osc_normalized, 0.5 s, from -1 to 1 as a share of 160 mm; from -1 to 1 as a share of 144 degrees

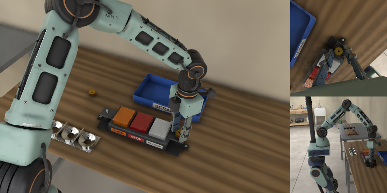R 478 -225 935, 0 0 -100, -66 -76 0, 38. Base. Camera -139 -317 1660, 69 25 -68, 38 -93 4

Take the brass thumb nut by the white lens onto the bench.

[0.000, 0.000, 0.000, 0.000, 0.000, 0.002, 1.00, 0.000, 0.000, 0.000]
